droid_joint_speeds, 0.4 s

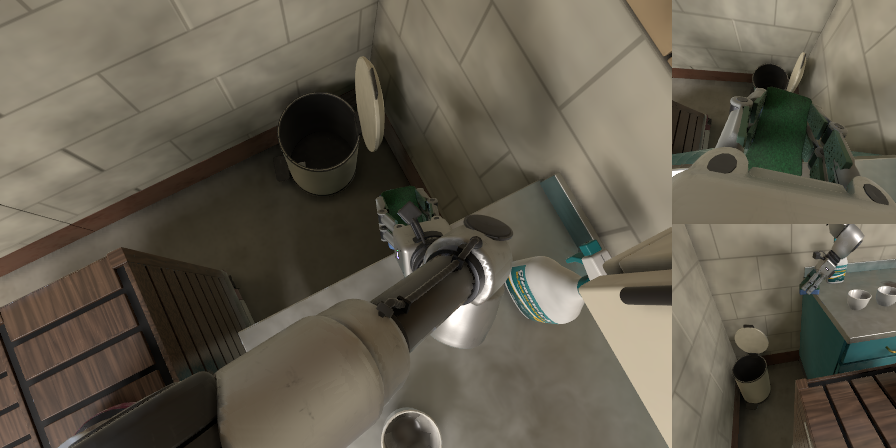R joints -5 35 98 54 48 71, 839 79 912, 14 62 -77, 97 -24 -2, 54. Camera 681 -1 1664, 6 14 -99, 89 -45 -1

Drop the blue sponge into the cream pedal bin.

[-0.26, 0.38, -0.19, 0.25, -0.19, -0.08, 0.53]
